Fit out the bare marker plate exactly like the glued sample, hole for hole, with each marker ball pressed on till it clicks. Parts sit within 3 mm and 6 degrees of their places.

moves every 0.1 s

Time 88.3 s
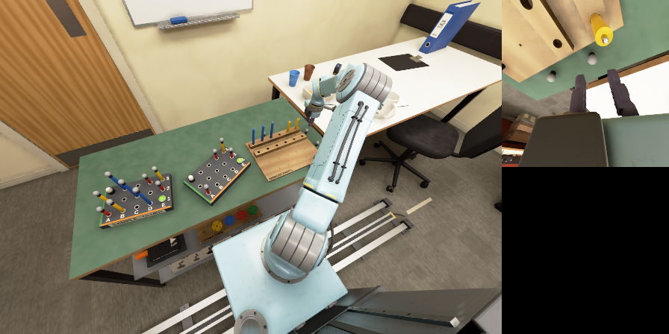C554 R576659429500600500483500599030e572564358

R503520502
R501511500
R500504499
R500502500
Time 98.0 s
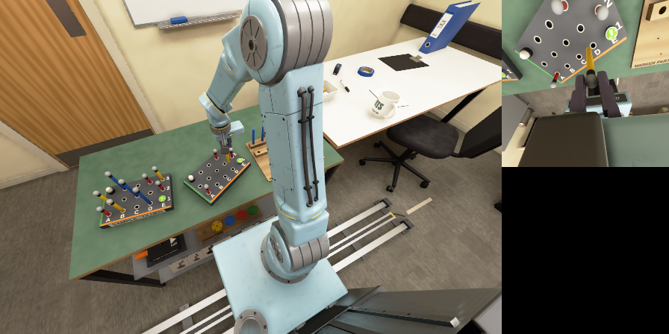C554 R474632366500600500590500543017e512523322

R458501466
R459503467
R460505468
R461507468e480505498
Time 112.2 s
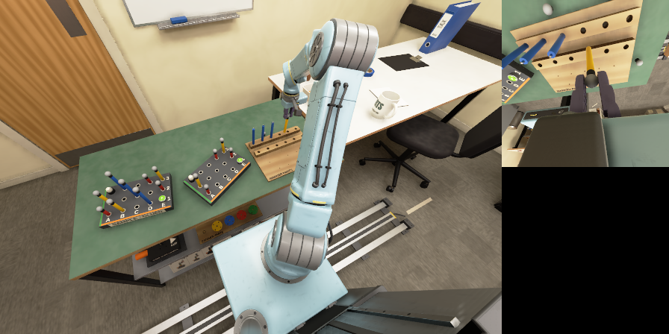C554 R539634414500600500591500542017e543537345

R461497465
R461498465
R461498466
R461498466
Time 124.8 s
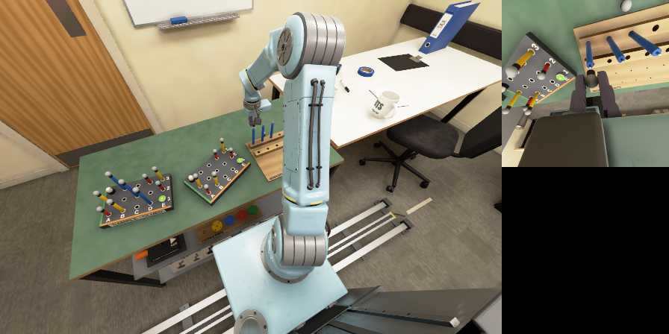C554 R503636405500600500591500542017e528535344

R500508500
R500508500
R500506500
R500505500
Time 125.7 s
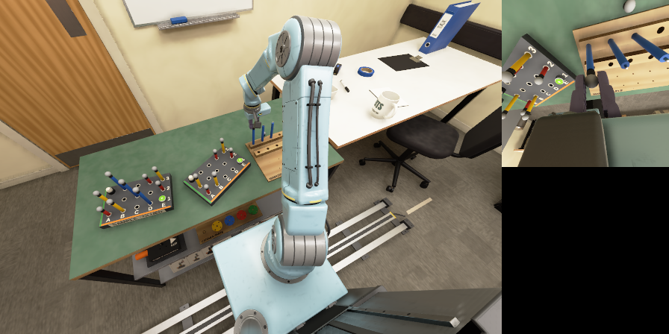C554 R503640405500600500591500542017e527537346

R500503500
R500507500
R500508500
R500511500
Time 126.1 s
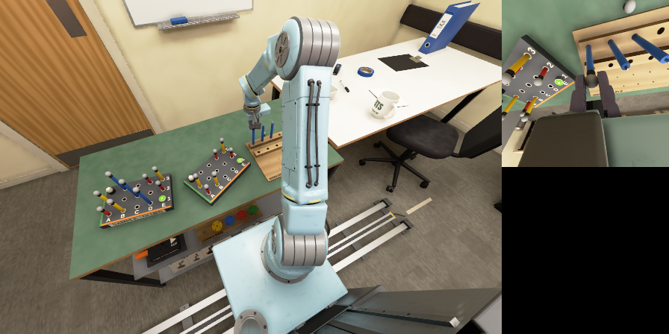C554 R503641406501600501591499542017e527537347

R500511500
hold
hold
R500503499
R500494499
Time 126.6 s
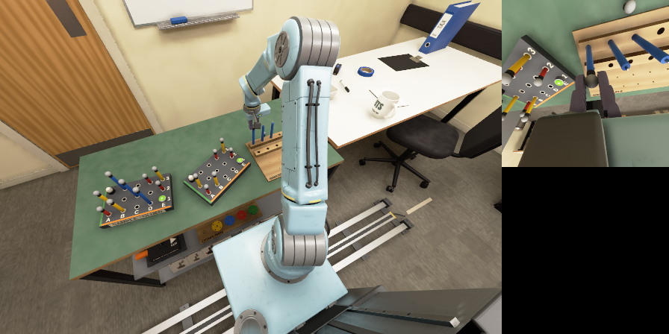C554 R503640405501600500591499542017e527537347

R500483499
R499472499
R494465495
R487462490
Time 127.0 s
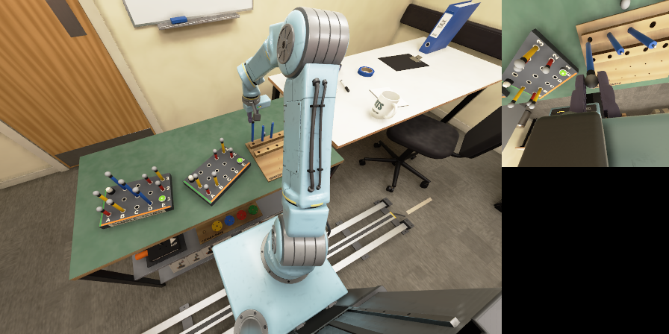C554 R501628404500600500591500542017e527533341

R475466482
R466475475
R462484472
R461490470
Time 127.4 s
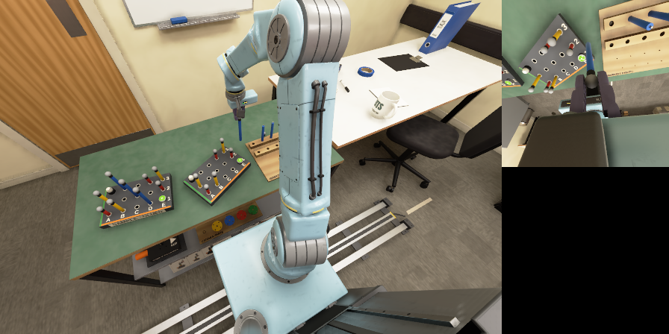C554 R486618393500600500591500542017e522527331

R459495470
R459497470
R459500470
R459502469
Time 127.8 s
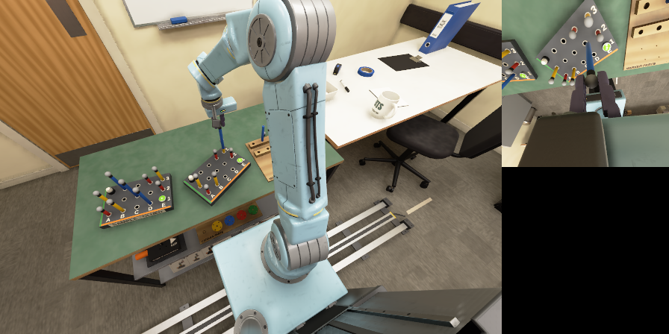C554 R468617380501600500591499542017e515524326

R459505469e486501496
R460508471
R461514472
R464520473
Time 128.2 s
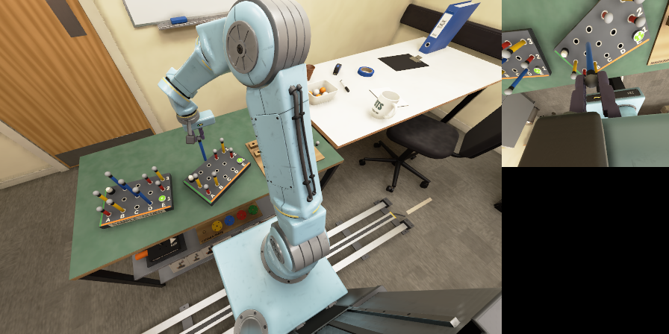C554 R450622367501600500591499542017e507526325

R475525482
R486526490
R494520496
R499511499500500501500
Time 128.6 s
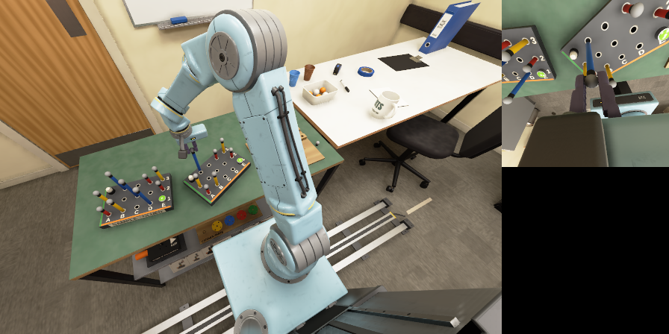C554 R445631363501600500591499542017e500529328

R501504500
R501501500
hold
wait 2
R500505501
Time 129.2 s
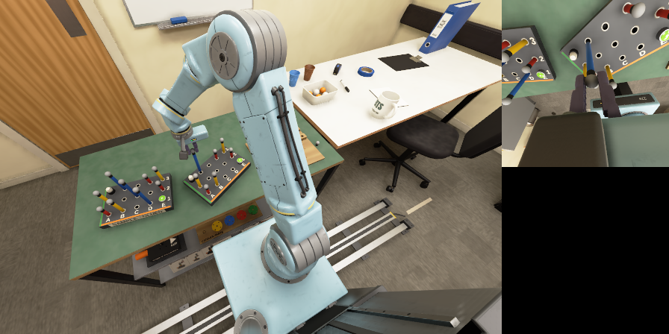C554 R445632363500600500591500542017e500530328

R500509501
R500509500
R500507500
R500506500
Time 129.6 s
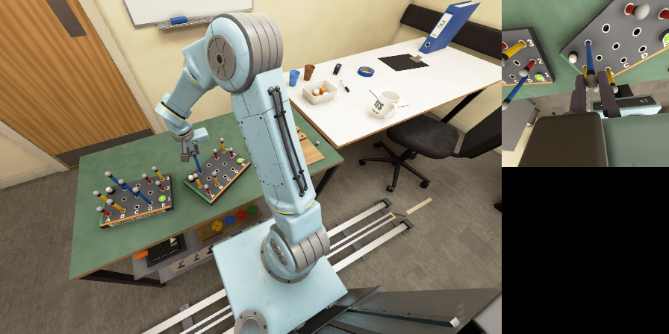C554 R445635363500600500591500542017e498531330

R500504500
R500502500
hold
hold
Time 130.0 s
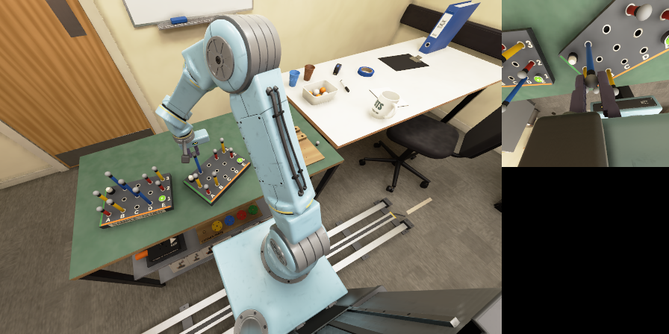C554 R445637363500600500591500542017e498531330

hold
R500504500
R500509500
R500510500
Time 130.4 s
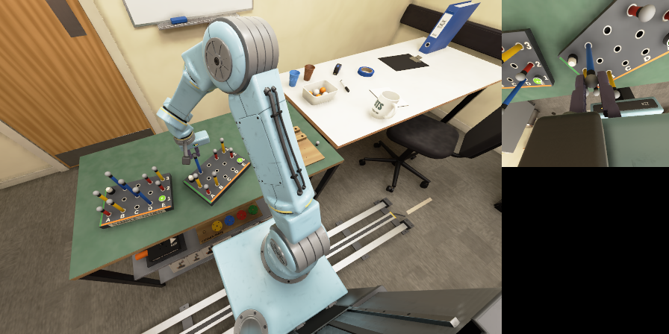C554 R445639363500600500591500542017e497532331

R500508500
hold
hold
hold
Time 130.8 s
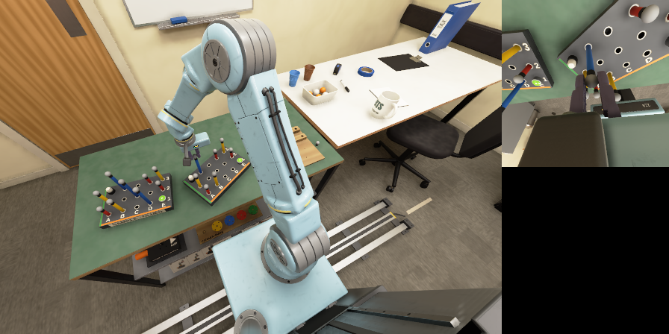C554 R445641363500600500591500542017e496533332

R500500500500500500513
hold
hold
hold
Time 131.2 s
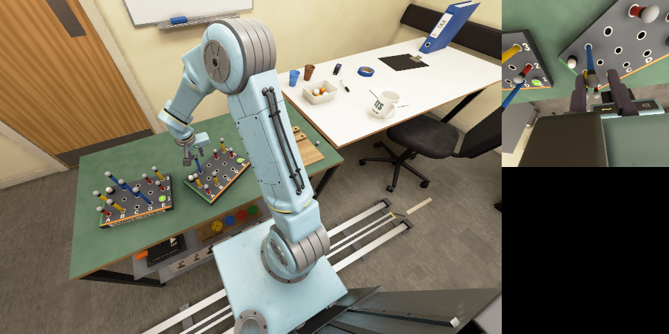C554 R445641363500600500591500542030e496533332

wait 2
R499498500
R499495499
R499489499
R501483500500499500500
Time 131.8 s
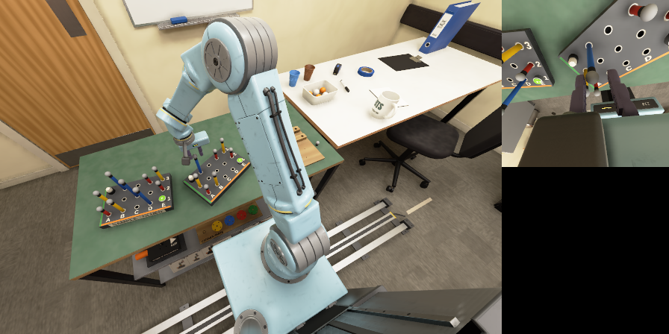C554 R445638363500600500591500542030e497532331

R511484503500496500500
R524488508500494500500
R538495512500491500500
R546500515500488500500
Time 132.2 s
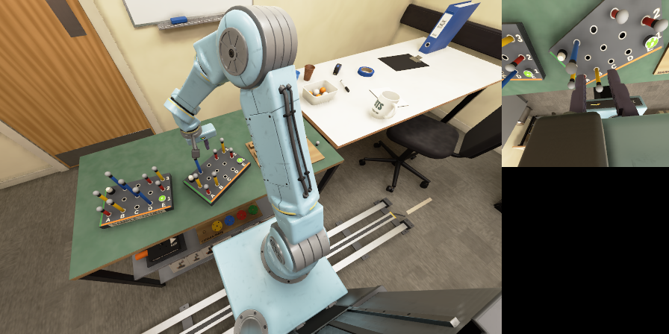C554 R455633366500600500586500551030e505528329

R549503515500487499500
R549505516500487499500
R550506516500487500500
R550507516500487500500
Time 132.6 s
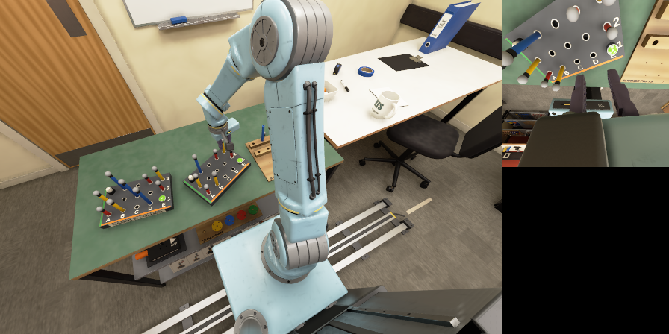C554 R476635372500600500574500567030e517526330

R550507515500486499500e530501507
R550508515500487499500
R550508516500487500500
R549509516500487500500
